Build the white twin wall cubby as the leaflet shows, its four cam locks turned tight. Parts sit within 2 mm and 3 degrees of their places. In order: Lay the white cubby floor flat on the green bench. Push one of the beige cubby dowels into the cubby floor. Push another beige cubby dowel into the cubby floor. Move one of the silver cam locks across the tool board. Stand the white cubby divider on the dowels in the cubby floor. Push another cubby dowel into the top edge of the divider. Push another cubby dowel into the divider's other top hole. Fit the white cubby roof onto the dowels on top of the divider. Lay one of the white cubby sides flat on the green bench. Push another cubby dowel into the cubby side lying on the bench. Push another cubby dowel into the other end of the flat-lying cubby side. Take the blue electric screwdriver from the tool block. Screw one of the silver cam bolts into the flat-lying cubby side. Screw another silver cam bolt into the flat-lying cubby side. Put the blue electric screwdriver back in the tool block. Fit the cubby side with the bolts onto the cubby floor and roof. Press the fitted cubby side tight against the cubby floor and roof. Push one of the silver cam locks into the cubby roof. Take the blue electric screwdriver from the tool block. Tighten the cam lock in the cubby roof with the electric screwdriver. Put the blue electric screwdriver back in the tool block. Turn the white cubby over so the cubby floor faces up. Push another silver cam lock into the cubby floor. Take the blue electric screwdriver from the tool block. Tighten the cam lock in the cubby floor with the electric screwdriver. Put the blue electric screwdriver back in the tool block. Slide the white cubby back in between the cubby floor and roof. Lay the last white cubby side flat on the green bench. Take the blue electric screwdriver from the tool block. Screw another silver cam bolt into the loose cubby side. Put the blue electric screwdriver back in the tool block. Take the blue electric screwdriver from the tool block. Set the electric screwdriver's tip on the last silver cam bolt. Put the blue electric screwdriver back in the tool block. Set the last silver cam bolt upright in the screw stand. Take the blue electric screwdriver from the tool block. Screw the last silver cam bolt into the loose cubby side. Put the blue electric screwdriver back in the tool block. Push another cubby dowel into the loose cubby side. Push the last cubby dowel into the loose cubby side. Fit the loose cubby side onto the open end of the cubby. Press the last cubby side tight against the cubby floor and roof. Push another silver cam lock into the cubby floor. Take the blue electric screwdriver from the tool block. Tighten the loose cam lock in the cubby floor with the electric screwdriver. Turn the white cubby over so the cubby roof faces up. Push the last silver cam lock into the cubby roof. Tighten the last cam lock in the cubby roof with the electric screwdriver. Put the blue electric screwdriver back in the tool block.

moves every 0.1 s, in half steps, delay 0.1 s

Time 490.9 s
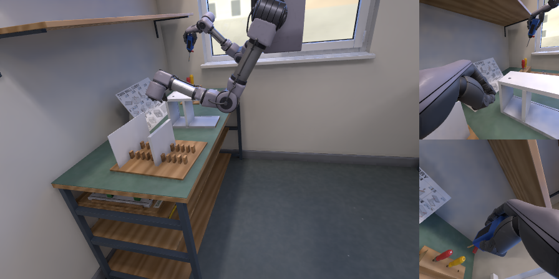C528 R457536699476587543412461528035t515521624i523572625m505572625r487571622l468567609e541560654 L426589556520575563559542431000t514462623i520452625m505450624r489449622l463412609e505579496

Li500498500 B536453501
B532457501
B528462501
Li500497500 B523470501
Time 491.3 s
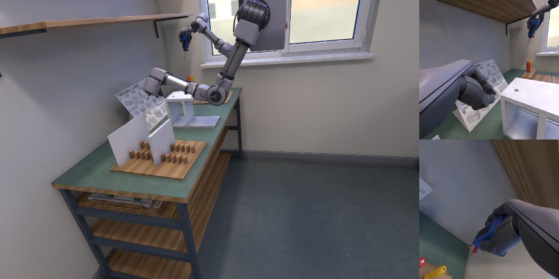C528 R447536722475587543412461528035t515521624i523572625m505572625r487571622l468567609e532560676 L416589579520575563560542431000t514462623i520452625m505450624r489449622l463412609e497579518

Li500497500 B517478500
Li500497500 B510487500
Li500497500 B504495500
Li500498500
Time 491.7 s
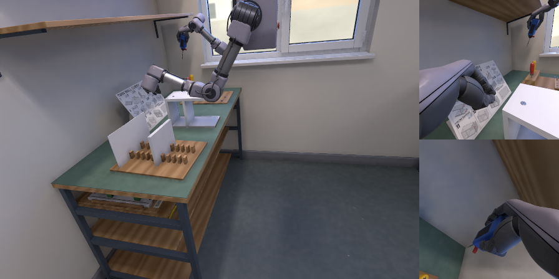C528 R443536732475587543412461528035t515521624i523572625m505572625r487571622l468567609e529560684 L412589589520575563560542431000t514462623i520452625m505450624r489449622l463412609e493579526

hold
hold
Li500497500
Li500497500
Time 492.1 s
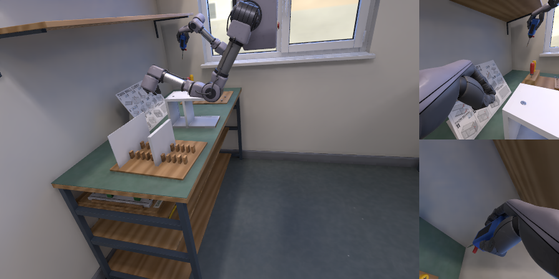C528 R443536731475587543412461528035t515521624i523572625m505572625r487571622l468567609e529560684 L413589588520575563560542431000t514462623i520452625m505450624r489449622l463412609e494579525

Li500497500
Li500497500
Li500498500
Li500498500
R502506505498498499500
R509534521490494494500
R516564539482492486500 Li500497500
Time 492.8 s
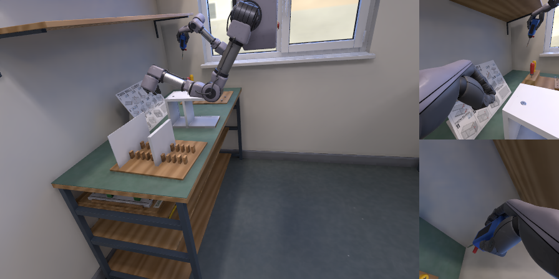C528 R443537732476588542412462528035t515521624i523572625m505572625r487571622l468567609e532560686 L412589588520575563560542431000t514462623i520452625m505450624r489449622l463412609e494579525

R521578548477490482500 Li500497500
R520578547476488484500 Li500497500
R520578547476488484500 Li500497500
R520578547476490484500 Li500498500
